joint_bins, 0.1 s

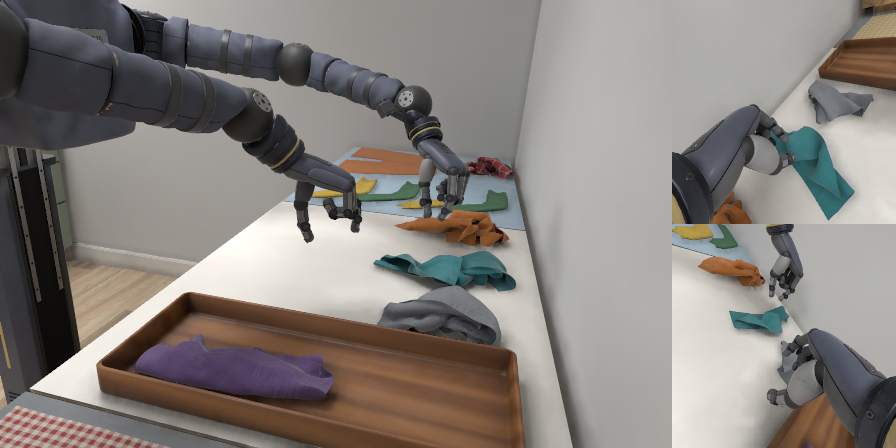R joints 89 35 -105 103 47 -43 58, 581 -45 128, 12 7 -99, 84 53 14, 40, tips 15 9 124, 15 84 125, 6 44 74, -10 40 66, -21 39 60. L joints 82 27 -94 52 112 -40 -13, 725 133 118, -6 -25 -97, -86 50 -8, 6, tips 15 -32 124, 16 -62 125, 6 -44 75, -10 -40 66, -22 -39 60. Torso joints 658. Base. Camera 781 -744 401, -25 91 -34, 96 28 4

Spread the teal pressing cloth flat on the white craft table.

128 128 128 128 128 128 128 105 128 128 128 128 128 128 128 128 128 128 128 128 128 128 128 131 133 120 140 119 135 144 19 128 130 128 128 126 128 128 128 128 128 128 128 128 128 128 128 128 128 128
